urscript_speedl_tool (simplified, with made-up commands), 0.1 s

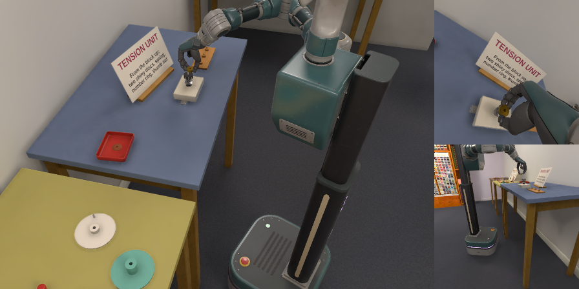R -87 785 1148, 1 100 -1, -87 1 50, 18, tips 15 29 124, 24 63 125, 6 62 125, -10 41 57, -21 41 51. Base. Camera 1798, 1 72 69, 100 -1 0

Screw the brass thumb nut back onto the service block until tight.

speedl(in_tool([-0.066, 0.075, 0.043, 0.00, 0.00, 0.00]), a=5)
rq_move(246)
set_thumb([0.000, 0.000, 0.000])
set_index([0.000, 0.000, 0.000])
set_middle([0.000, 0.000, 0.000])
set_ring([0.000, 0.000, 0.000])
set_little([0.000, 0.000, 0.000])
set_base([0.000, 0.000, 0.00])
